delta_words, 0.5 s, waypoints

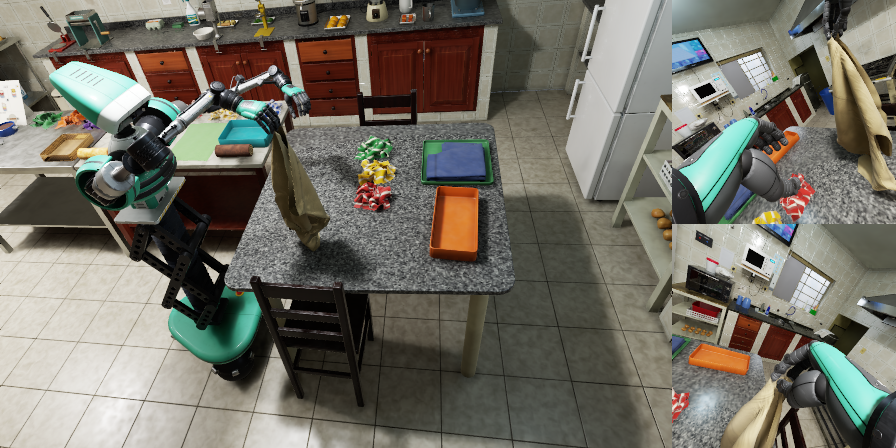R -315 759 1355, 46 89 0, 77 -40 -49, 0, tips 16 48 121, 29 54 125, 4 54 125, -13 50 121, -28 51 109. L -281 901 1688, 16 87 -47, -63 46 63, 51, tips 15 -14 124, 21 -80 125, 4 -80 125, -13 -80 122, -27 -82 109. Base. Camera 2109, -9 68 73, 99 13 0

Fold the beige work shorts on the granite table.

R left 2 up 28 near 5 tipaway 5 cw 12 tipleft 2t504528483i490483491m501490495r500500500l500500500 L left 21 down 23 near 24 tipnear 5 ccw 8 tipleft 14 open 2t500500500i500500500r500500500l500500500 B500500500
